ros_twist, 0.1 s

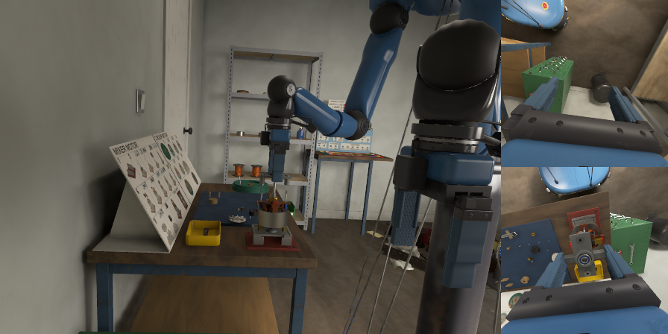R 453 11 194, 0 0 -100, 1 100 0, 71. L 346 511 201, 0 0 -100, 0 100 0, 94. Base. Camera 589 849 350, -8 -98 -16, -100 7 6

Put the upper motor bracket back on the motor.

right_twist: {linear: {x: 0.001, y: 0.007, z: -0.035}, angular: {x: 0.00, y: 0.00, z: 0.00}}
right_gripper: {position: 0.062}
left_twist: {linear: {x: 0.000, y: 0.000, z: 0.000}, angular: {x: 0.00, y: 0.00, z: 0.00}}
left_gripper: {position: 0.094}
cmd_vel: {linear: {x: 0.000, y: 0.000}, angular: {z: 0.00}}
